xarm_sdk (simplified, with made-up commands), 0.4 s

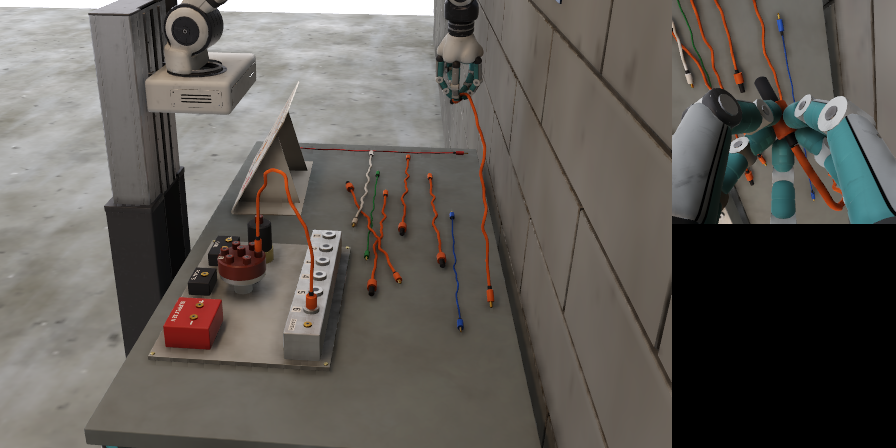R 699 1 362, 5 18 -98, 41 -90 -14, 18, tips 0 -17 145, 13 -4 146, 11 13 146, -11 14 145, -14 -4 146. Base. Camera 574 -1766 832, -9 90 -42, 100 10 0
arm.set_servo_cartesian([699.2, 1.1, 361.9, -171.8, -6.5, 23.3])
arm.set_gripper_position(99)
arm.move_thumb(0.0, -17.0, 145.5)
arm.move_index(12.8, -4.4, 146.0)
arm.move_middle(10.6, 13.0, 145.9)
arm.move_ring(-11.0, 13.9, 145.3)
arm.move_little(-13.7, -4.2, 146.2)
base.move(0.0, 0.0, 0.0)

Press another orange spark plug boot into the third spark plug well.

arm.set_servo_cartesian([689.8, -46.1, 434.2, -178.8, -6.3, 28.4])
arm.set_gripper_position(21)
arm.move_thumb(0.0, -14.1, 144.1)
arm.move_index(6.7, -2.5, 142.6)
arm.move_middle(6.0, 7.9, 142.5)
arm.move_ring(-6.9, 9.3, 142.3)
arm.move_little(-6.6, -2.0, 141.7)
base.move(0.0, 0.1, 0.0)
